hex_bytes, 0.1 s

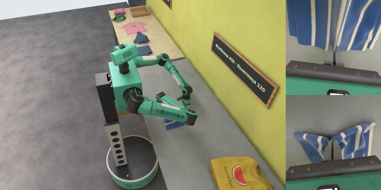R 101 1410 1283, 9 100 3, -32 0 95, 2. L 302 1428 1356, -9 100 -3, -33 0 94, 3. Base. Camera 2297, -4 68 74, 100 6 0

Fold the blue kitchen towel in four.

800800800800800800FE4800800800800800800F53800800800
